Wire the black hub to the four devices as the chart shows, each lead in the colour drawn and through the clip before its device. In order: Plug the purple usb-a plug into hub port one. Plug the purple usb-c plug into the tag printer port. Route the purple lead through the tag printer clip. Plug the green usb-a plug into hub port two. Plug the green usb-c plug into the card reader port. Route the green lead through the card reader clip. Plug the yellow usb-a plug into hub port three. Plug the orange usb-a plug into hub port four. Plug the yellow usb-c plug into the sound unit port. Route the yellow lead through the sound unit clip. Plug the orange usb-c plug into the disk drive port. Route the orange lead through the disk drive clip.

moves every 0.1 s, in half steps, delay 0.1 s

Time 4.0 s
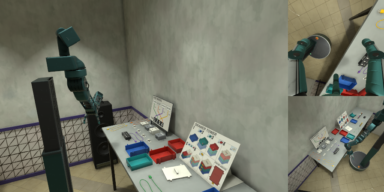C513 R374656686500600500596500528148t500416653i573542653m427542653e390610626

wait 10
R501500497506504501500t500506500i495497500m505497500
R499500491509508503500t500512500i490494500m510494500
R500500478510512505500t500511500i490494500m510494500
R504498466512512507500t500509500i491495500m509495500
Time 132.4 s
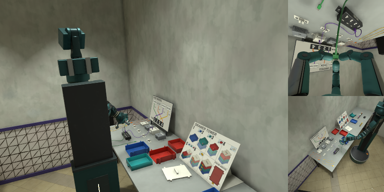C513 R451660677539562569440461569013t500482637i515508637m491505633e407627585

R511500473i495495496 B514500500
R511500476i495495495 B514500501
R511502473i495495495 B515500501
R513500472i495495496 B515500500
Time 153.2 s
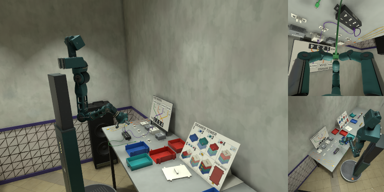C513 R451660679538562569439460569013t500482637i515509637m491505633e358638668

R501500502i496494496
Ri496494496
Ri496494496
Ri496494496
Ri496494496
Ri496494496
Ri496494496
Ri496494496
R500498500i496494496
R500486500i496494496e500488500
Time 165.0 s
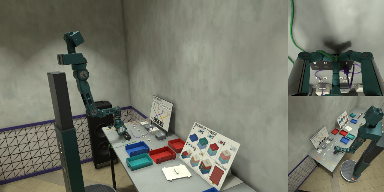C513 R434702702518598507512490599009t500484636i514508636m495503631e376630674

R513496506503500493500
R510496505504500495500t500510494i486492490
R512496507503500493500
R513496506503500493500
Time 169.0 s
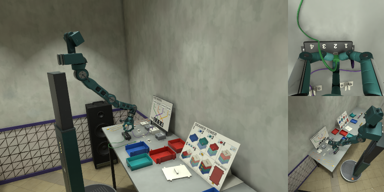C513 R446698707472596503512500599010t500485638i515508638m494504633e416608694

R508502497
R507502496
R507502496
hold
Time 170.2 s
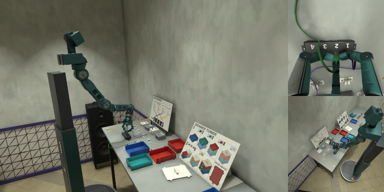C513 R446699706487599507513495599010t500485638i515509638m493504634e404619688

R497504499492500484500
R498504501495500484500
R498506501496500486500
R498508501497500488500
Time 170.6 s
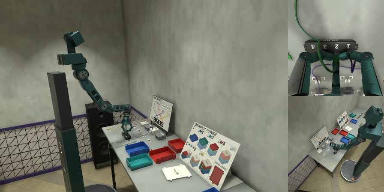C513 R446699706498600502513498599010t500485638i515509638m493504634e398622687

R498510501t500507496
R500510500499502496500t500507495i489494493m502499498
Rt500508495i488493493m503498498
hold
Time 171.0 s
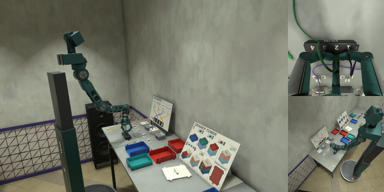C513 R445699706503600502514498599010t500485637i515509638m494504633e395623686

Ri488493492
hold
R503506501
R504510502498500501500
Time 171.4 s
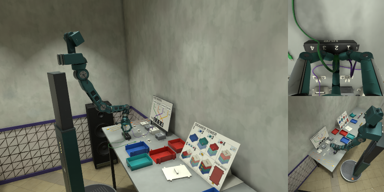C513 R445700706503600501514498599009t500485637i515509638m494503633e395623686

R504514502
R504516502
R503520501t500509495i487492492m503498498
R501522502t500510494i485491491m505497497
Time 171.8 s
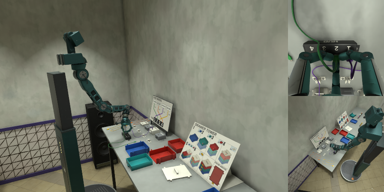C513 R445700706502600501514499599010t500485637i515509637m494503633e396622687

R504524502t500512493i484491489m507496495
R504524502i483490489
R503522501
Rt500513492i482490488m509495494
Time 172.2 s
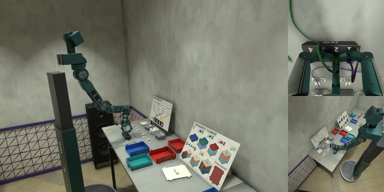C513 R445702706502600501514499599010t500485636i515509637m494503632e397622687

Ri481489487m509495493
Rt500514492
Rm510494493
Ri480489487
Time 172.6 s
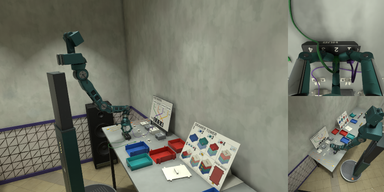C513 R445702706502600501514499599010t500485636i515509636m494503632e397622687

hold
R503518501504500502500
R502516503509500503500
R502512503508500502500
R502508503
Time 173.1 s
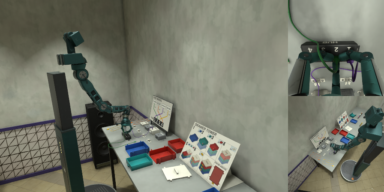C513 R445702706500600504514496599010t500485636i515508637m494503633e397622687

R502506503t500513492i482489487m509495493
Rt500513493i483490488m508495494
Rt500512493m507496494
Rt500511493i485491489m506496495
Rt500510495i486492491m505497496
Rt500505497i493496496m503499498
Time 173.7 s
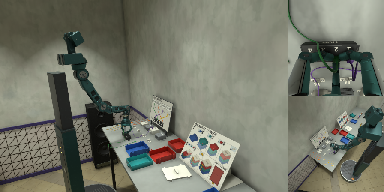C513 R445702706500600505514495599009t500485637i515508638m494503633e396623686

R502506503t500499500i499500500m500500501
R502504503i501500500m499501500
R501502502t500498500i502501500m498501500
R501494502t500498500i502501500m497502500
R501482502t500496500i504502500m496502500
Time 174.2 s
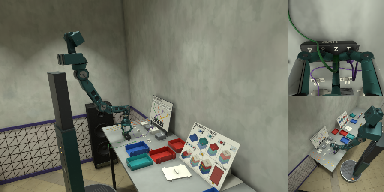C513 R445702707500600505514495599012t500483637i516509637m493504633e396623686

R502470503504500488500t500493500i507504499m489506502
R505464504508500471500t500495500
R506460506510500460500t500498500i505503499m491505503
R504460502510502457500i501500500
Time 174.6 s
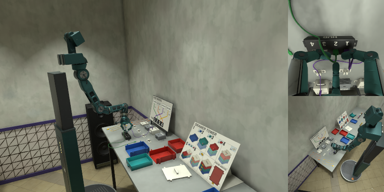C513 R447695707514599509512489599028t500476637i522512637m484509635e390626682

R503466501508502468500i498499500
R503478501
R501490502501500497500i498499500
hold
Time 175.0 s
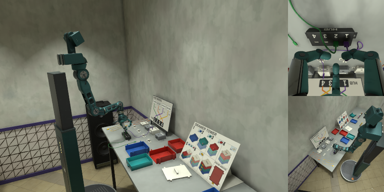C513 R448689708532594513511483598030t500477637i521512637m481511636e380629676

hold
hold
hold
hold
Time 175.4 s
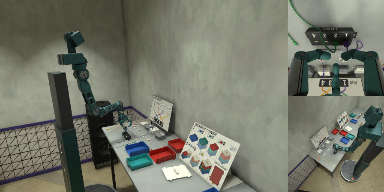C513 R448689708532594513511483598029t500477637i520512637m481511636e380629676

hold
R509476485t500501500i499499500m501499500
R519454466499500503500t500502499i498499499m502499499
R537462435498500504500t500505497i493496496m507496496
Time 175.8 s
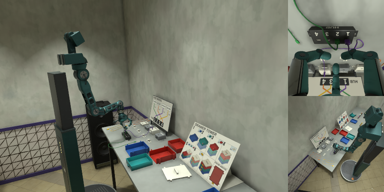C513 R449685706532594513511483598028t500477637i520511637m481511636e380629676

R554484410498500504500t500501499i498499499m502499499
R563500395498500504500t500504498i494496497m506497497
R564510394498500504500t500499502i502501502m497502502
R555534405496500505500
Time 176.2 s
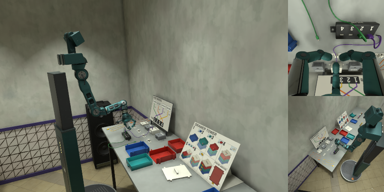C513 R460682686528595512511484598018t500481635i515509634m486508634e384629673

R544558424496500505500
R525562455
R511552481
R504536495
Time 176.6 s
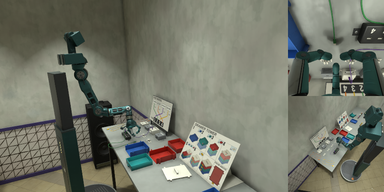C513 R468693672525596511511486598024t500480637i518510636m482510636e391627670

R500518500
R498508501
hold
R500500500
